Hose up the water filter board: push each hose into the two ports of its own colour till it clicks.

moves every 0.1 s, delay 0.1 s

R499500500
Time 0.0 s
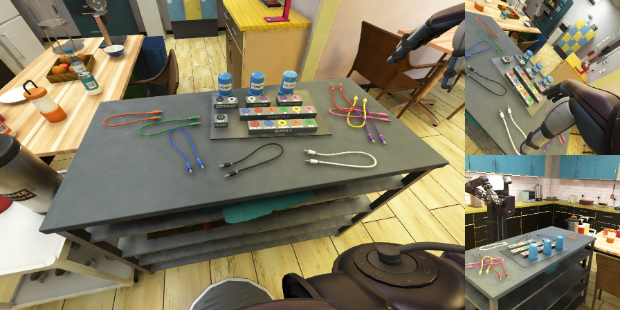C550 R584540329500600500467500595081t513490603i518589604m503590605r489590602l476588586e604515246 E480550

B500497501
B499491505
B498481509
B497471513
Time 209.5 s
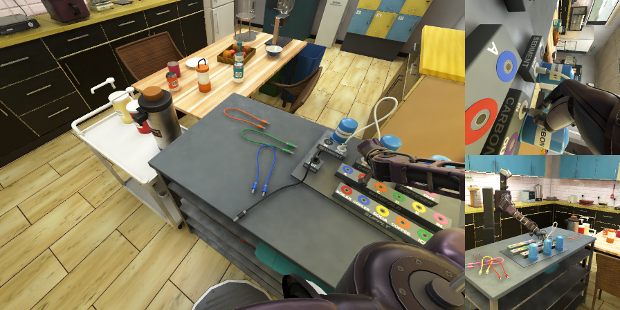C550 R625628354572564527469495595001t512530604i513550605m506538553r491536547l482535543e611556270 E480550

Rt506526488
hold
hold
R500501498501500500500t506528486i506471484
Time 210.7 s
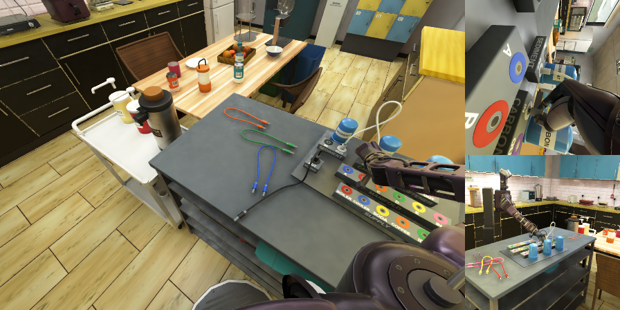C550 R625630354573562529468494595001t511531604i513551606m506538553r491536547l482535543e611557272 E480550

R502513497
Rt507528486
R503509499
hold
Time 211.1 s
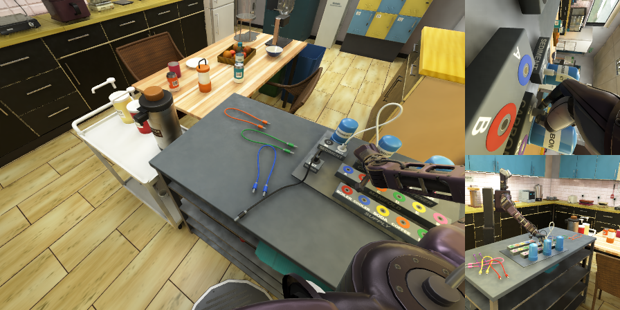C550 R625632353573562529468493595000t509532603i513551606m506538553r491536547l482535543e611557273 E480550

hold
hold
hold
R501500499t508526488i506469484
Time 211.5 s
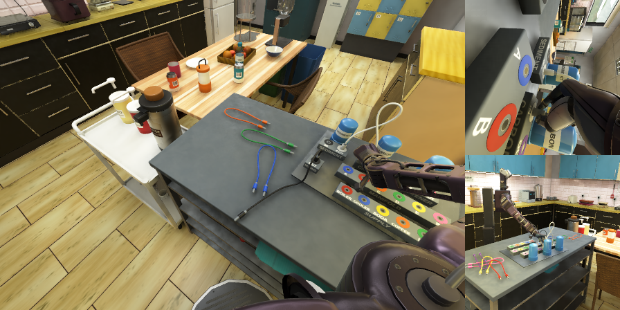C550 R625632354573562529468493595000t508532603i513551606m506538553r491536547l482535543e611557274 E480550

R500495499t508524489i506471486
R500495499t506522490i505473487
Rt505522490i505475488
Rt504521491
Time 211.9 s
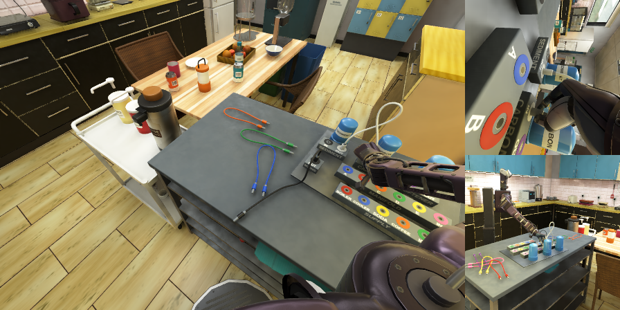C550 R624631353573563528468495595001t511531604i513551606m506538553r491536547l482535543e610557271 E480550

Rt503520491i504476489
R500497499t502515494i503482493
Rt501506498i501494498
Rt500499500i500501500
Rt500497500i500503500
Rt500495500i500504500
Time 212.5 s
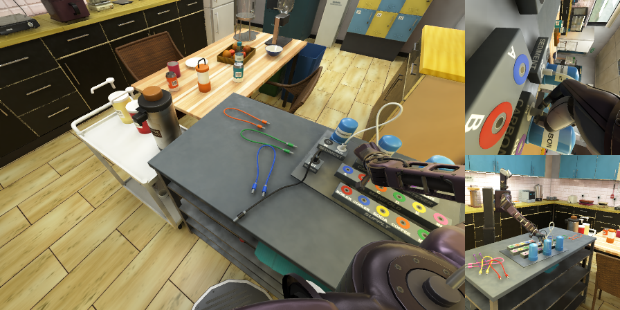C550 R624631353573563528468495595003t511530604i513552606m506538553r491536547l482535543e610557271 E480550

Rt500492500i499506499m500499504r500499504l500498502
Rt501494501m500500505r500499503l500499502
Ri499502500m500500505r500498506l501498505
R498499499t501497500i500501500m499500505r500500503l500499503
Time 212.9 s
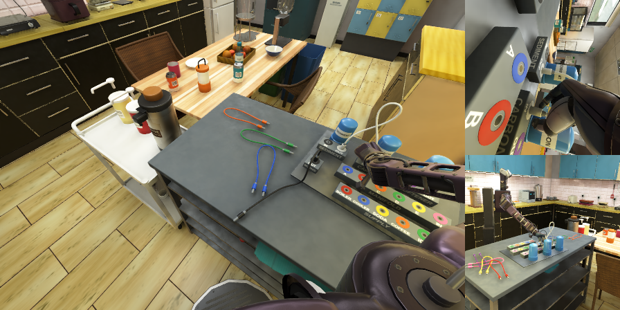C550 R624631353573562528468495595012t511523604i512558605m506537556r491535549l482534544e610557271 E480550

R493495497r500500503
R488491495t501498500m500499503r500500502l500500501
R484488491m500500502l501500501
R481488487m500500502r500500502l501500501
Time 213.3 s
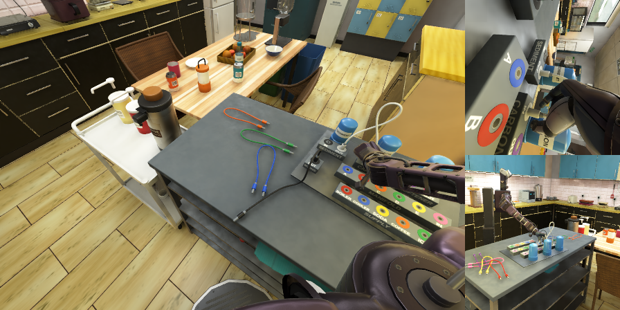C550 R622629352573562528468494595015t512520604i513559605m505537560r491535553l481533547e611556270 E480550

R480489484l500500501
R481492482r500500501l500500501
R484495483l500500501
R488498487r500499501l501500501
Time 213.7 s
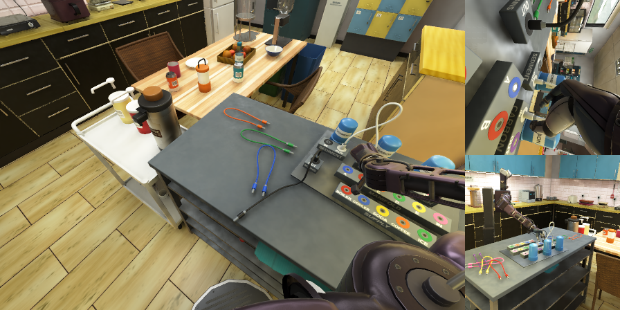C550 R614625346573562528469494595016t513520604i513560605m505536562r491534555l482533549e612554265 E480550

R494500492
R497500497
hold
hold
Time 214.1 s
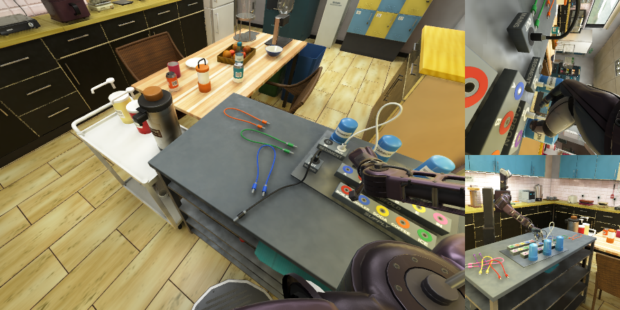C550 R611624342573562528469494595016t513519604i513560605m505536562r492534556l482533550e613554263 E480550

R499494500
R499488500
R499479500e503500486
R499471500e503499482
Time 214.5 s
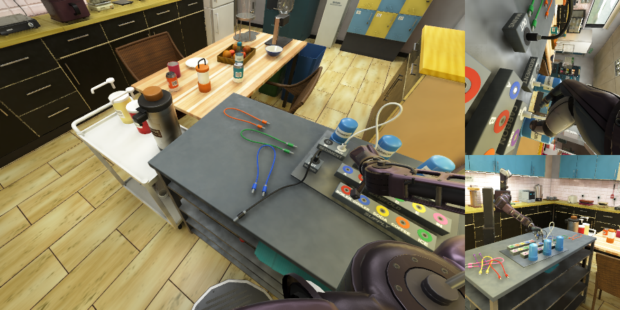C550 R611619342573562528469495595016t513520604i513560605m505536562r492534556l482533550e613553259 E480550

R499464500e502496480
R499461500
R498465500
R498473500
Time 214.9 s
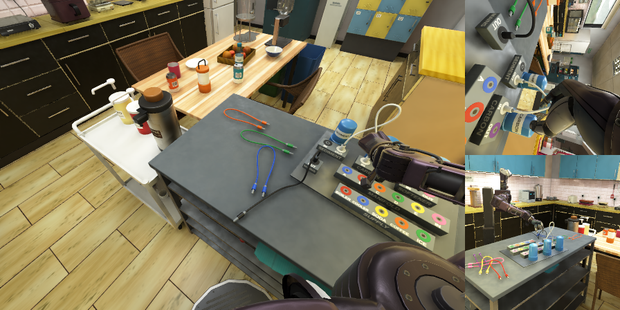C550 R611607342573563528468494595016t513520604i513560605m505536562r492534556l482533550e614552254 E480550

R499484500
hold
hold
hold
hold
